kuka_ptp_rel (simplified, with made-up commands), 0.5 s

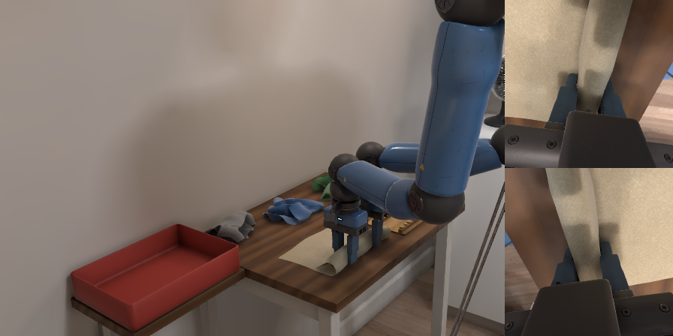R joints -26 6 83 0 -88 -67, 431 -45 17, 0 0 -100, 100 5 0, 29. L joints -23 4 86 0 -89 -64, 425 68 17, 0 0 -100, -100 -5 0, 28. Torso joints 738. Base. Camera -336 1121 702, 67 -66 -33, -71 -70 -5

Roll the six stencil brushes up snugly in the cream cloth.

R: PTP_REL {A1 0.79, A2 1.72, A3 -2.11, A4 1.24, A5 -2.08, A6 -0.80}
R: GRIP(26.6)
L: PTP_REL {A1 0.83, A2 1.54, A3 -1.92, A4 1.29, A5 -1.79, A6 -0.89}
L: GRIP(26.0)
